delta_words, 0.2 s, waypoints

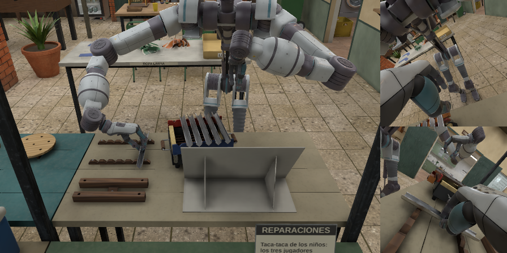R -255 856 1238, 40 92 -3, 92 -40 -2, 0, tips 21 53 151, 29 70 155, 6 72 154. L 205 606 1373, 2 100 0, 12 -1 -99, 35, tips 21 -30 153, 30 -86 155, 5 -86 155. Base. Camera 892, -1 52 86, 100 2 0

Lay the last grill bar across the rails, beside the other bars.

R right 9 up 38 near 7 ccw 1t501511496i500489496m500496498 L away 1 close 1t500501500i500500500m500500500 B500500500
